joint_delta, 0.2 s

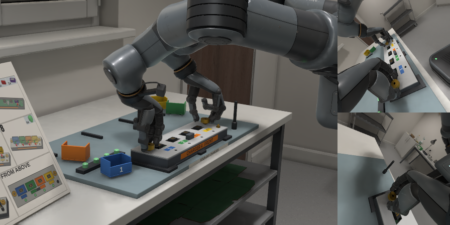R joints 92 39 -90 94 119 -105 -145, 481 -86 67, -1 1 -100, -81 -58 0, 26, tips 16 26 123, 26 69 125, 6 69 124, -13 40 66. L joints 88 86 -97 117 130 -46 -57, 490 203 66, -1 1 -100, -10 99 1, 27, tips 16 -25 123, 26 -69 124, 6 -68 125, -13 -40 66. Torso joints 514. Base. Camera -139 1297 476, 45 -85 -26, -88 -48 4

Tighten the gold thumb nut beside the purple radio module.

R502491495523456485440492t501504500i499493499m500496500r500500501 L508531476549439573611492t500495500i500504500m500505500r500500500 B500500500
